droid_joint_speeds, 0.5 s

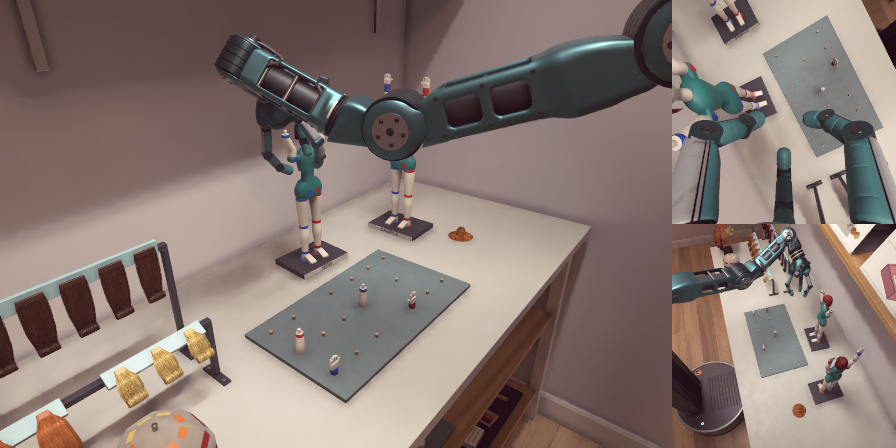R joints -22 63 52 -60 -105 -129, 632 74 314, -8 -36 -93, -55 79 -26, 51, tips 0 -34 153, 29 17 153, -29 17 153. Torso joints 677. Base. Camera -10 674 596, 61 -66 -44, -74 -67 -2

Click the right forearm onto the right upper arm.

[-0.04, -0.81, 0.82, -0.05, -0.17, 0.43, 0.65, 0.000, 0.000, 0.000, 0.000, 0.000, 0.000, 0.000, 0.000, 0.000, 0.000, 0.000, 0.000, 0.000]
